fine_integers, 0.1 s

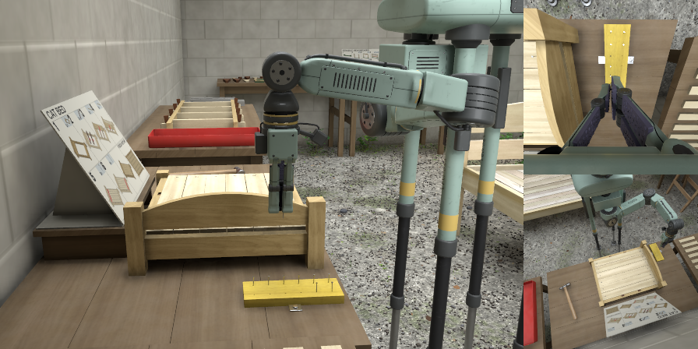R 543 363 186, 0 0 -100, 0 100 0, 2. Base. Camera 645 1261 489, -7 -96 -26, -100 8 -1
54283,36332,18633,26,31400,-4,159,0,0,0

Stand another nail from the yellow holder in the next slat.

56918,33203,21915,16,31455,29,1,1,3,-1
